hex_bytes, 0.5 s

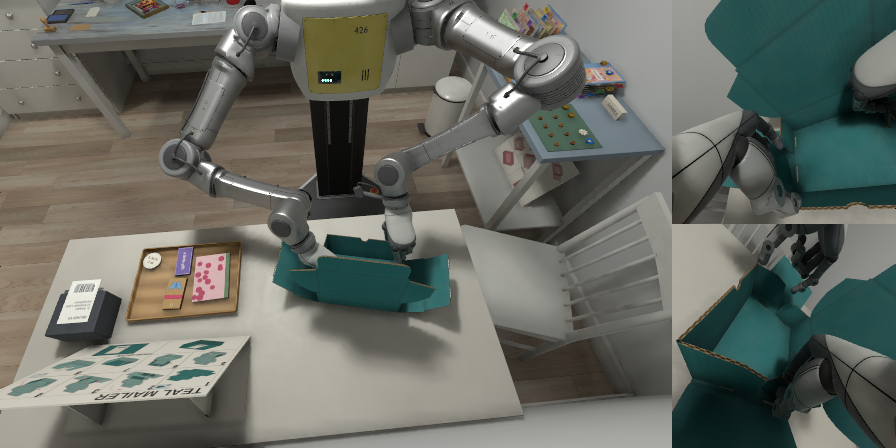R -39 833 313, -10 96 -25, 91 -1 -41, 0, tips 18 42 121, 20 56 123, 7 48 68, -11 47 60. L 141 772 377, 2 100 0, -24 0 97, 47, tips 12 -8 133, 16 -94 134, 7 -47 80, -11 -43 71. Base. Camera 873, -1 86 52, 100 1 0

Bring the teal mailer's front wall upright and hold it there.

800800800800800800FFF8008008008008008008008008008008008007D87D479984F8296BD8C5800800800800800800800800800800800800800800800
